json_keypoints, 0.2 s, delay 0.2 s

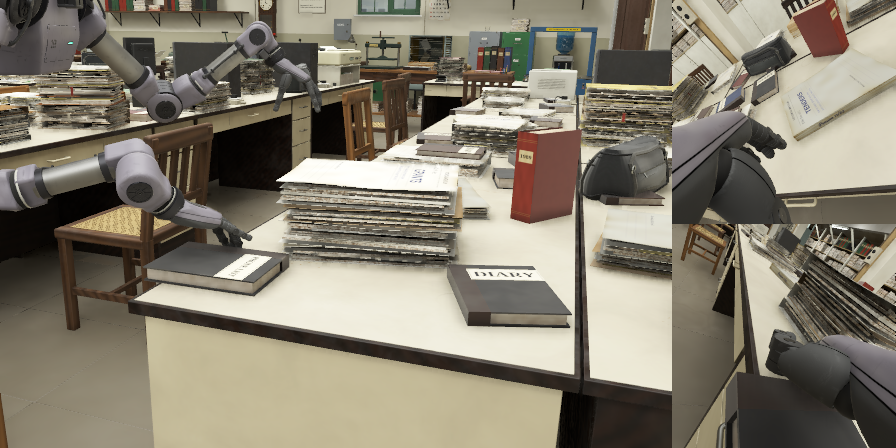R 367 -201 13, 11 14 -98, 82 54 17, 2, tips 54 89 72, 26 106 124, 5 107 125, -16 107 121, -44 119 89. L 592 425 238, 0 0 -100, -100 0 0, 96, tips 15 12 123, 26 -105 124, 5 -106 125, -16 -106 122, -40 -102 103. Camera 467 -1444 431, 12 95 -28, 99 -12 2
{"right": {"points": [354.1, -218.7, 131.4, 358.1, -207.5, 11.5, 376.6, -195.4, 15.3], "thumb": [53.7, 88.7, 71.9], "index": [26.0, 105.8, 124.3], "middle": [5.0, 106.5, 125.3], "ring": [-16.2, 107.5, 121.2], "little": [-43.6, 119.0, 89.4]}, "left": {"points": [592.5, 425.2, 358.4, 534.5, 425.2, 238.4, 650.5, 425.2, 238.4], "thumb": [15.0, 12.0, 123.1], "index": [25.9, -105.4, 124.4], "middle": [5.0, -106.2, 125.3], "ring": [-16.1, -106.3, 121.7], "little": [-39.7, -102.0, 103.2]}}

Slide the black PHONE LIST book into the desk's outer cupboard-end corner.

{"right": {"points": [336.6, -255.0, 131.0, 340.7, -244.0, 11.0, 359.1, -231.9, 14.9], "thumb": [53.2, 88.3, 71.8], "index": [25.9, 105.4, 124.4], "middle": [5.0, 106.3, 125.3], "ring": [-16.3, 106.7, 121.5], "little": [-43.7, 118.3, 90.1]}, "left": {"points": [592.5, 424.5, 358.1, 534.5, 424.5, 238.1, 650.5, 424.5, 238.2]}}
